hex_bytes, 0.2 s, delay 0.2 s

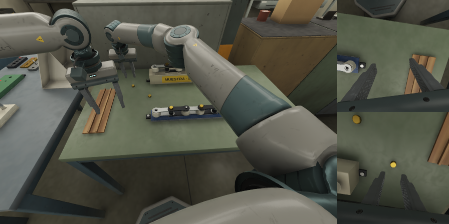R -230 445 683, -2 97 24, -99 0 -10, 38. L -221 361 340, 0 100 0, -93 0 -36, 80. Camera 533, 0 75 66, 100 0 0

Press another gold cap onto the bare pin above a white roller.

85680095E7FB8027E5B3D800800800800800800607
